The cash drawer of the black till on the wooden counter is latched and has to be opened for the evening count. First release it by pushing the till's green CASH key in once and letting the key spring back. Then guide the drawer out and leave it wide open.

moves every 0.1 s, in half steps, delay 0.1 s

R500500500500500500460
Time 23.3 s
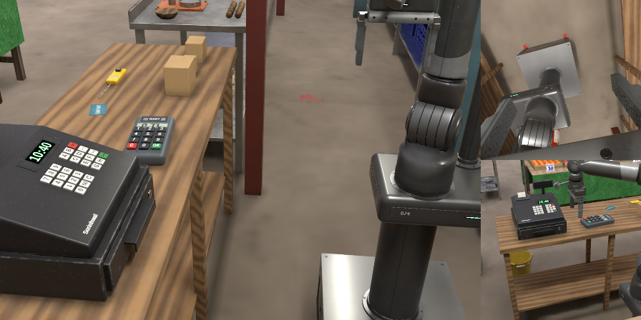C530 R570589487500600500401500511110e628550567

R486502503500500500460
R463508507499500502460
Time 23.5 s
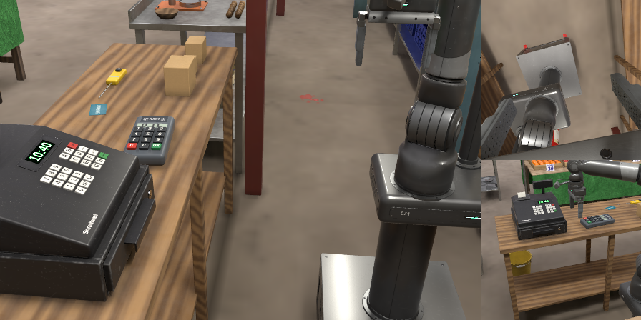C530 R569589487500600500401500511110e628550567

R433516512500500504500
R408522515500500506500
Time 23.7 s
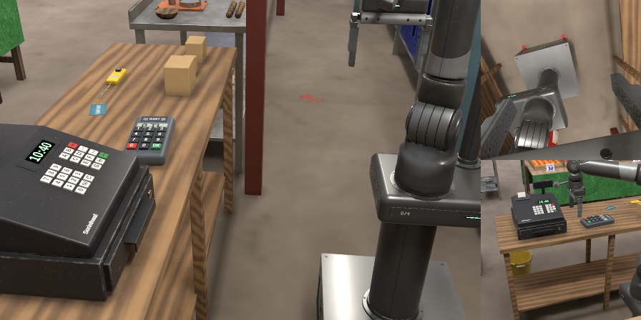C530 R563590488498600500401498511103e627550565

R392528518502500507460
R388528518502500507460
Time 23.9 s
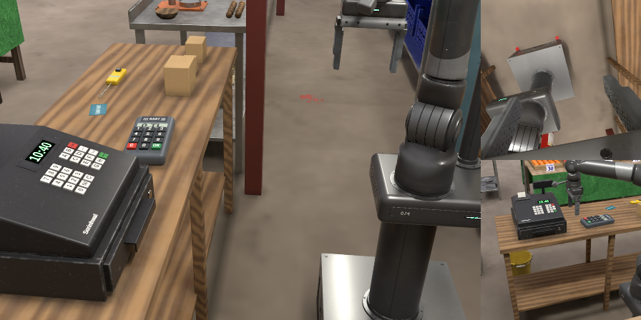C530 R552593490496600500401496511085e624550562

R388528518502500507460
R387528520500500506460
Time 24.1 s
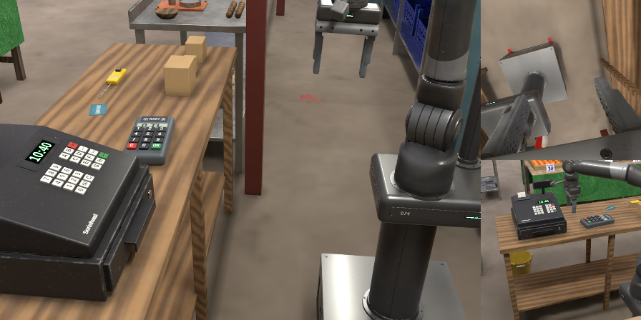C530 R541596492494600501401494510067e620550558

R387530520499500508460
R387530520501500509460
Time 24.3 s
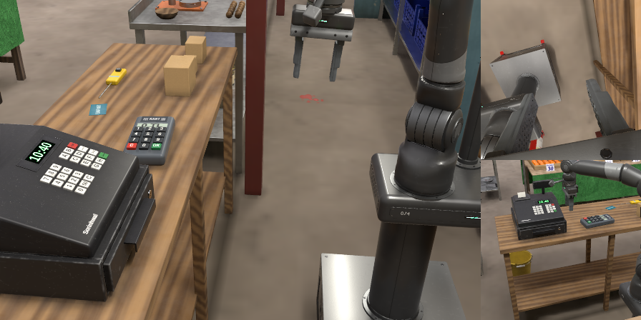C530 R529599494492600501401492510049e615551554

R389530519502500507460
R389530521502500507460
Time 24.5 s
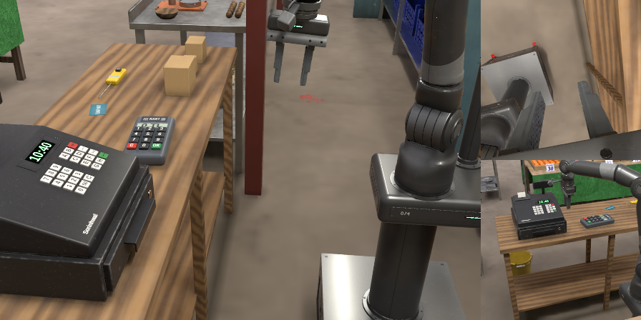C530 R518602496490599501401490510031e609552549

R389530521499500508500
R388530518499500508500
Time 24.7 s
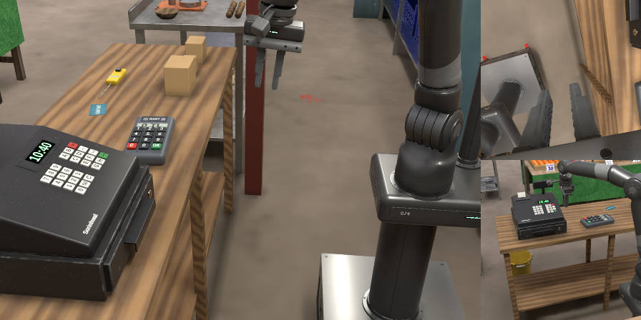C530 R507605498487599501401487510013e603554545

R388532518501500509500
R389534519502500507500
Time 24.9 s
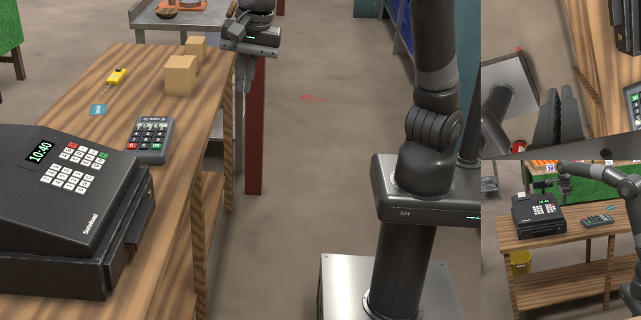C530 R495609500485599502402485510000e596557541

R389534519501500509500
R388534518
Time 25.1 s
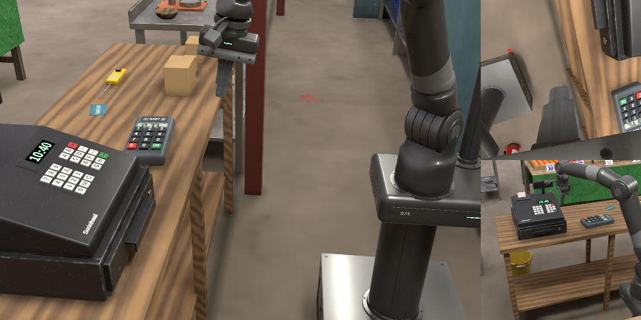C530 R484612502483598502402483510000e588561538

R389534519499500508500
R389538519501500509500
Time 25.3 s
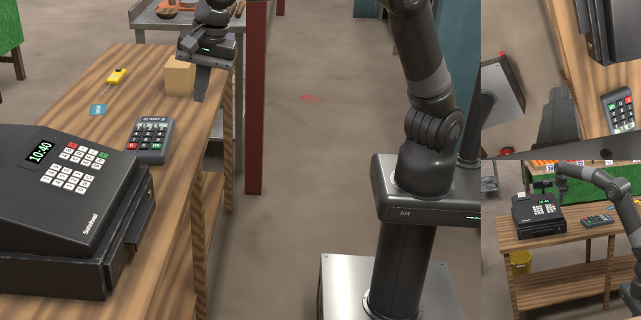C530 R473616504481598502402481510000e579565535

R392538518501500509500
R390540517502500507500
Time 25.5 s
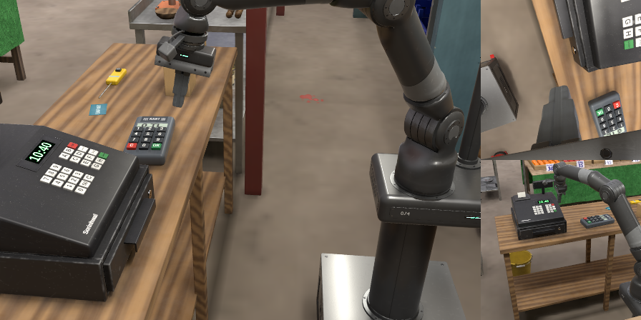C530 R462620506478598503403478510000e571571533

R391542520501500509500
R394546518499500508500
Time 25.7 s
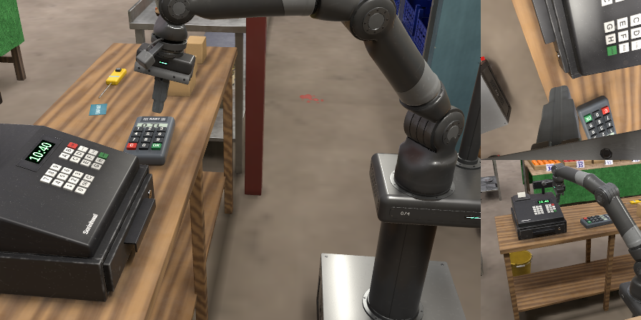C530 R451624508476597503403476510000e562578532

R398550518499500508500
R404556516502500507500
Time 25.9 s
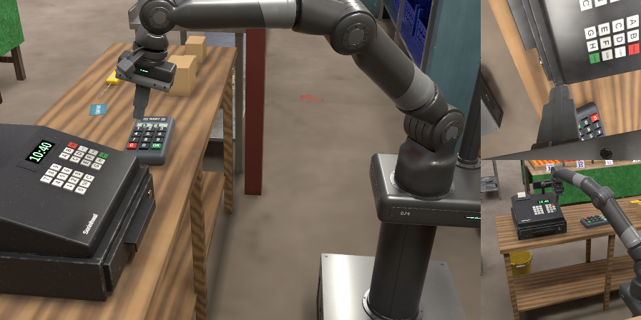C530 R440629510474596503404474510000e553587533

R425552511502500507500
R450546508500500506500
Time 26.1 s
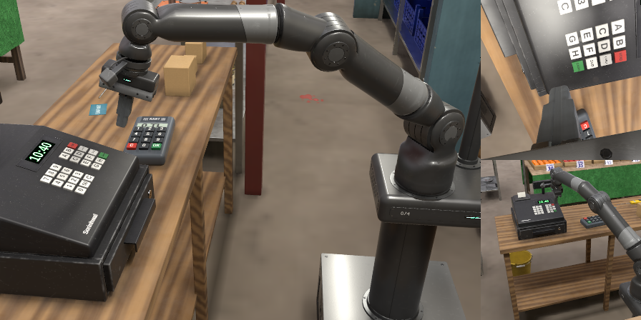C530 R432635511472596504405472510000e545596533

R475526503
R489514500
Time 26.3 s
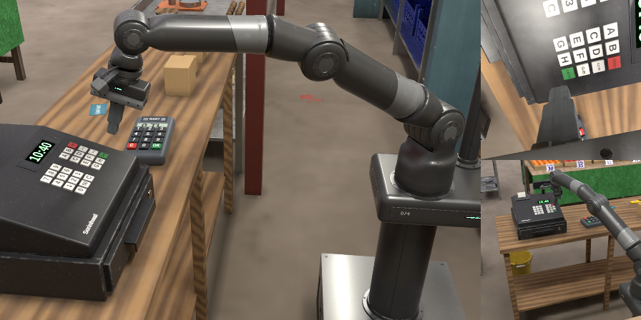C530 R429638512471596503405470510000e543598533

hold
hold
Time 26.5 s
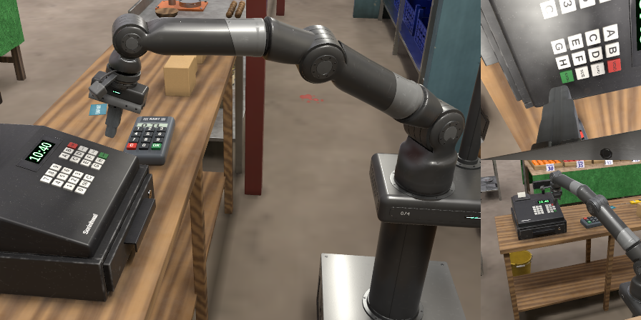C530 R429639512470595503405470510000e543599533

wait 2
R493516506
R485536511
